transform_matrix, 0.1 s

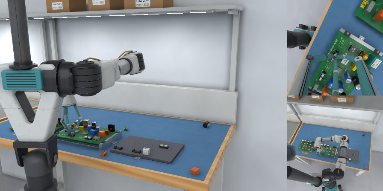R 429 21 59, 0 0 -100, 94 -35 0, 5, tips 0 -11 199, 5 6 197, -6 6 198. Base. Camera -931 -492 599, 97 9 -25, 9 -100 -2
matrix: 0.353 0.936 0.001 0.429 0.936 -0.353 0.000 0.021 0.000 0.001 -1.000 0.059; gripper: 0.005; thumb: 0.000 -0.011 0.199; index: 0.005 0.006 0.197; middle: -0.006 0.006 0.198
base: 0.000 0.000 0.000

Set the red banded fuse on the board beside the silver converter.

matrix: 0.353 0.936 0.002 0.429 0.936 -0.353 -0.001 0.021 0.000 0.002 -1.000 0.056; gripper: 0.000; thumb: 0.000 -0.003 0.197; index: 0.000 0.000 0.195; middle: -0.001 0.001 0.195
